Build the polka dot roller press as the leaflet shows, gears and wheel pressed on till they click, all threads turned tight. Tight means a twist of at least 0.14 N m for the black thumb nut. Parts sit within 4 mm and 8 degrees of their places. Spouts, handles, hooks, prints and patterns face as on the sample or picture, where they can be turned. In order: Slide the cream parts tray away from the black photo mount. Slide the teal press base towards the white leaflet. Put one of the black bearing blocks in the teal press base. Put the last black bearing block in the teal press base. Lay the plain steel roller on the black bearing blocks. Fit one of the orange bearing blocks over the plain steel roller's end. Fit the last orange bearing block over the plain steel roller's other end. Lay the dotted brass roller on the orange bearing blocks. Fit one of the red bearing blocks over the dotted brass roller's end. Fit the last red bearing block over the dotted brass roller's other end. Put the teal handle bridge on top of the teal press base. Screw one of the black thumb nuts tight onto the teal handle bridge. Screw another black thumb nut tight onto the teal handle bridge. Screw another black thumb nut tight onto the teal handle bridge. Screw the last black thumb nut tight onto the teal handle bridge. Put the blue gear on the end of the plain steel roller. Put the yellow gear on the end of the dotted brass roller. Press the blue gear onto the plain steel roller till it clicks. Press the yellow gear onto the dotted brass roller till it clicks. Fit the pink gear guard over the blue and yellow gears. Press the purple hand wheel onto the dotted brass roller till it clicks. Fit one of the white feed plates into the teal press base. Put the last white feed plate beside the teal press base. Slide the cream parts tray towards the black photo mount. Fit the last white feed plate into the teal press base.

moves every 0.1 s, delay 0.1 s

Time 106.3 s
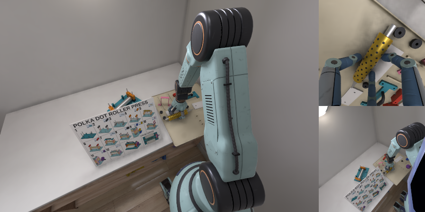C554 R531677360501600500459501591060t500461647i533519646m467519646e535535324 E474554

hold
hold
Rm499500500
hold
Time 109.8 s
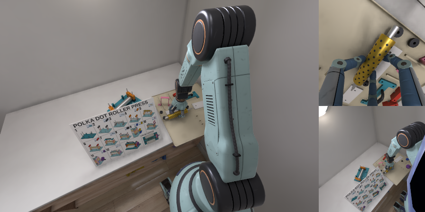C554 R531674360501600500459501591046t500475646i528520650m474519649e535533322 E474554

R500490503
R499481510500499500500
R496472519500498500500
R491464529500497500500t500501501
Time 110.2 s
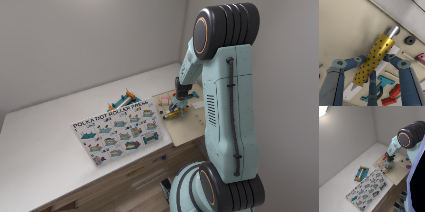C554 R531668364501600500458500591046t500475646i528520650m474519649e536530319 E474554

R485459535500495500500t500502501m503494499
R475458537500494500500t500504501m503495499
R466460536500493501500t500508499
R458463533500493501500t500512496m502496499
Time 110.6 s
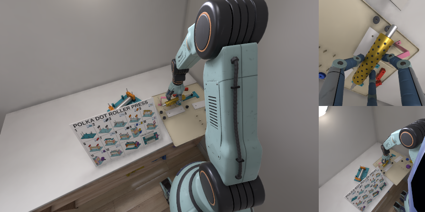C554 R522651379501600500451501587046t500471649i527518650m474517649e533529317 E474554

R452467529500492500500t500514494
R447473525500492500500
R443477521500492501500
R441482516500491501500t500501498
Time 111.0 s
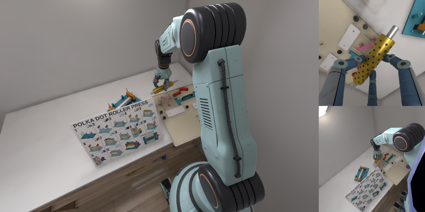C554 R497637392500600499440501580045t500475647i527521650m473519649e524534320 E474554

R438486513500491501500t500502498
R437492508500492501500t500503497m502495499
R436496503500491501500t500508496
R438503496500491501500t500511496
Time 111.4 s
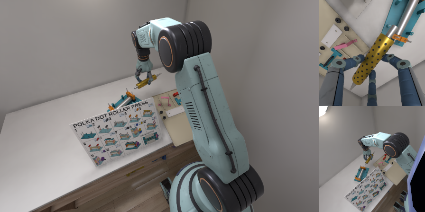C554 R473633395500600498431501572046t500472647i527518650m473517649e511546324 E474554

R440510490500492501500t500514496m502496499
R444518482501492501500
R452525476501492501500
R463531472500494501500t500502501
